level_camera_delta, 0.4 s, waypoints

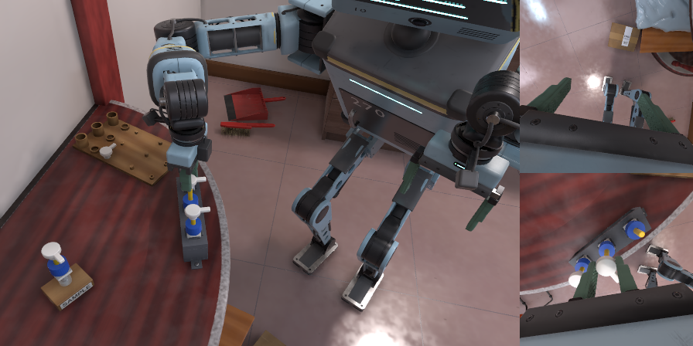R -96 647 622, 0 100 1, 21 -1 98, 30. L 349 508 465, 0 100 0, -77 0 63, 110. Base. Camera 805, 6 70 71, 100 -9 0

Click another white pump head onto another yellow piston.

R501506501500500500488 L500500500 B500500500
